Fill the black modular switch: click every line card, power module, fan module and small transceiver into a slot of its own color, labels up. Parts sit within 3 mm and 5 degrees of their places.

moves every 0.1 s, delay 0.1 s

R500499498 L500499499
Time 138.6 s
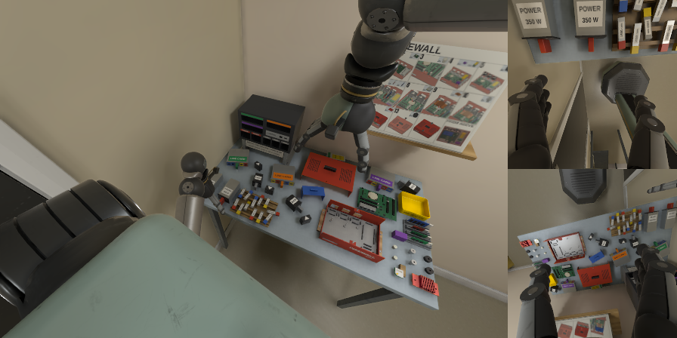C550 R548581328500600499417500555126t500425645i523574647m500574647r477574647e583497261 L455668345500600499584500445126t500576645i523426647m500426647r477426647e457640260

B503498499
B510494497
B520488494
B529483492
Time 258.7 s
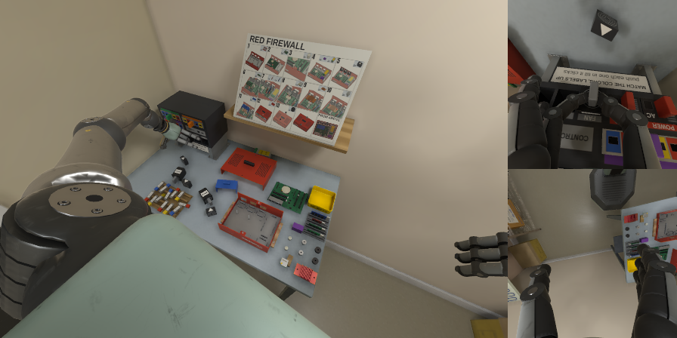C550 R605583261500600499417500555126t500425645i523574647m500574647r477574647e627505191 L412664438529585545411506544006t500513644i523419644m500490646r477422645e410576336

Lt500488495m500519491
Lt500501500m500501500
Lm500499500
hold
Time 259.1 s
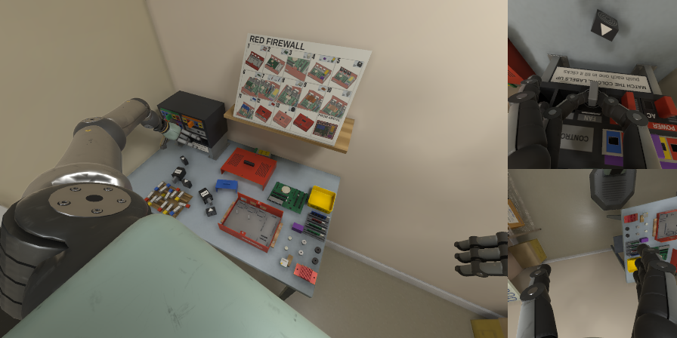C550 R605583262500600499417500555126t500425645i523574647m500574647r477574647e627505190 L412664438528585545411506544008t500515644i523419644m500489647r477422645e410576336

Lt500500499m500500499
Lt500501499m500500499
Lt500505500i500499499m500496500r500498499
Lt500508501i500489493m500492500r500487493
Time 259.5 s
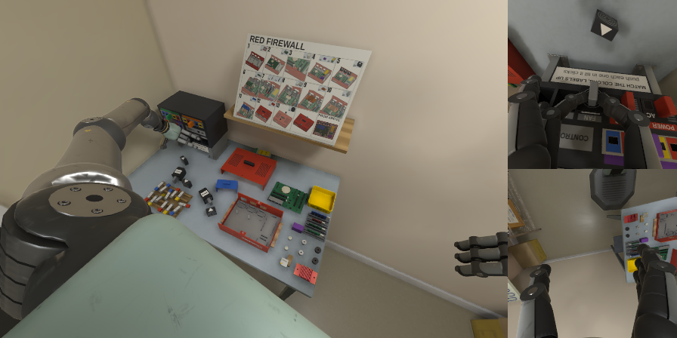C550 R605583262500600499417500555126t500425645i523574647m500574647r477574647e627505191 L412664438528585545411506544011t500516644i523419644m500487646r477422645e410576336

Lt500509501i500486492m500492500r500484491
Lt500505500i500487491m500495500r500485491
Lt500502500i500488491r500488491
Lt500499500i500491493r500490492
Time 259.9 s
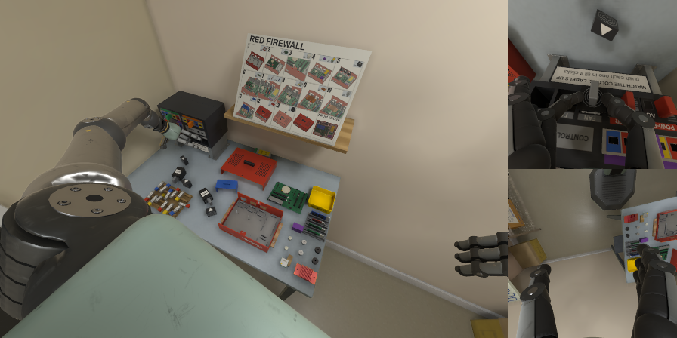C550 R605583262500600499417500555126t500425645i523574647m500574647r477574647e627505191 L412664438528585545411506544026t500523645i523406636m500480646r477407637e410576336

L498499493501501501500
L494499483501503502500i500497497
L493498477501505502500r500498498
L498498477502506502500i500499499
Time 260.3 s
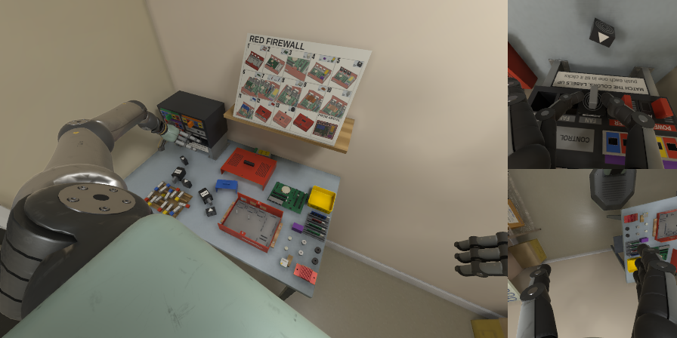C550 R605583261500600499417500555126t500425645i523574647m500574647r477574647e626505190 L410664434528585545412504547025t500522645i523399630m500479646r477399630e404575332

L505499481502506502500i500496496
L511499487501506502500i500496496
L513499495501504501500
L510499505i500496497
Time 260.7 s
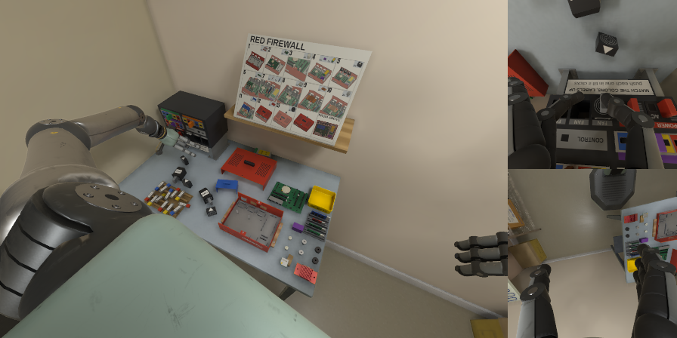C550 R606583262500600499417500555126t500425645i523574647m500574647r477574647e627505191 L413664428529585544416500554025t500522645i523400631m500479646r477398629e396570327

L508499510
L506499512i500497497
L505499511
L506498510
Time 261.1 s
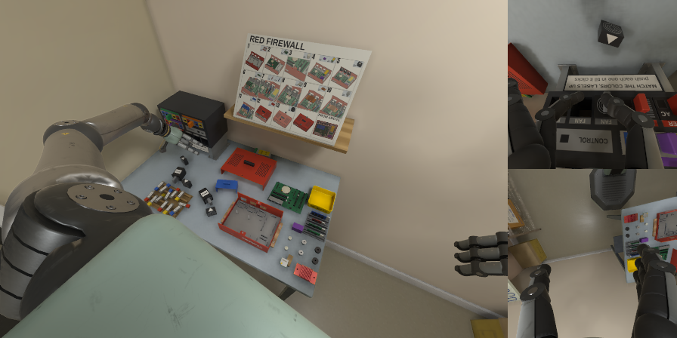C550 R605583262500600499417500555126t500425645i523574647m500574647r477574647e627505191 L416665433530585544416500555025t500522645i523397629m500479646r477398629e400573329

L506498510
L508497512
L510497512t500504502
Lt500506503
